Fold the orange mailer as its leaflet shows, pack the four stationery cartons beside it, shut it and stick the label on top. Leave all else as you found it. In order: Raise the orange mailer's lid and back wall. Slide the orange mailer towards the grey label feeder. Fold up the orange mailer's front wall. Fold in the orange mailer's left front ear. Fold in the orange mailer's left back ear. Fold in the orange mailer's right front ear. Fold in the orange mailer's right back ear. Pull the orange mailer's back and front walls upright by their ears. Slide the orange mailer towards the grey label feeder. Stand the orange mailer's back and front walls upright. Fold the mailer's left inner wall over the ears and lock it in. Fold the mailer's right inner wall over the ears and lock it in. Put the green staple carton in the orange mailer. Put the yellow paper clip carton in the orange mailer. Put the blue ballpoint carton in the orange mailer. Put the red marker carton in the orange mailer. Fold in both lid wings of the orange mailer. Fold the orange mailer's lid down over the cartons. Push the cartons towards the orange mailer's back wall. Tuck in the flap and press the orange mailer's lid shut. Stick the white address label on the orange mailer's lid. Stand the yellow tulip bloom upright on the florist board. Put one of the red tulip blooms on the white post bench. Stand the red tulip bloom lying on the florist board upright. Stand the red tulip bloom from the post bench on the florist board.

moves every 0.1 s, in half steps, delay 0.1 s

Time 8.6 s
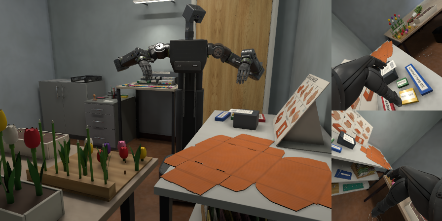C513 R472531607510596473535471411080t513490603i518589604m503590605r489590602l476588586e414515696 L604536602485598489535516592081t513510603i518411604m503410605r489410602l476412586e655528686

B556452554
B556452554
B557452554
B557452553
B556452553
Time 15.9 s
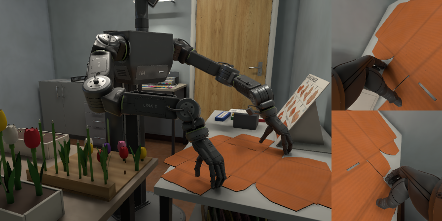C513 R529583409484599504578515439050t512508604i518571605m503571605r490571602l477573592e446527443 L601582469494599516432484571081t513510603i518411604m503410605r489410602l476412586e574522552

R470500513502486501500 L439500543500486500500
R469500510502482501500 L431498548500484500500
R469500506502480501500 L425498552500480500500e508512541
R472500505500478500500i500498500 L422498553502478501500e512496532
R474500504500478500500 L422500553501478503500e516482522
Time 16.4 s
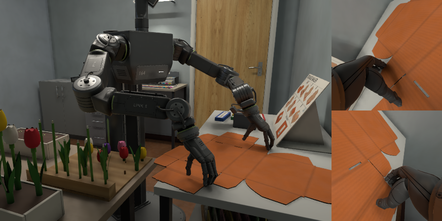C513 R523583411483599502584515449051t512508604i518572605m503571605r490571602l477573592e439527442 L587582478493599515423486563081t513510603i518411604m503410605r489410602l476412586e576525561

R478500506500478500500 L426500553501478503500e517476516
R483500510500480500500i499498500 L429500552501480503500e519462506
R487500514499480502500 L438500551502480501500e521446496
R492500518501482503500 L448500549502482501500e520440489
R496500518502486501500 L458500545502484501500e516444488
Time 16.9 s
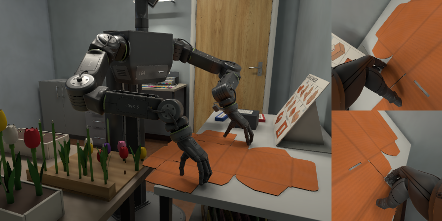C513 R519583412483599499592515463050t512508604i517571605m503571605r490571602l477573592e433526441 L571582489491599513415485550081t513510603i518411604m503410605r489410602l476412586e580519565

R496500518500488500500 L468500538502488501500e513452490
R498500514500492500500 L477500532502492501500m500501500e508462491
R499500513500494500500i501499500 L483500523502494501500m500502500e505474493
L491500516
hold
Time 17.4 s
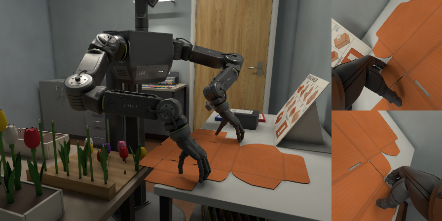C513 R518583415483599498594515470050t512508604i517570605m503571605r490571602l477573592e432526441 L565582496490599513411485543081t513510603i518411604m504410605r489410602l476412586e583509564

Ri501500500
Lm499501501
Ri500501500
R501496503t500503500i500497500m500497500r500497500l500497500 L499496502
R501480503t500509500i500491500m500492500r500492500l500491500 L502476501e505478498
R501462503500498500500t500513500i500488500m500488500r500488500l500488500 L506454501497498501500e509458500
R491458511501494494500t500512500i500488500m500488500r500488500l500488500 L513442506489496506500e515444520
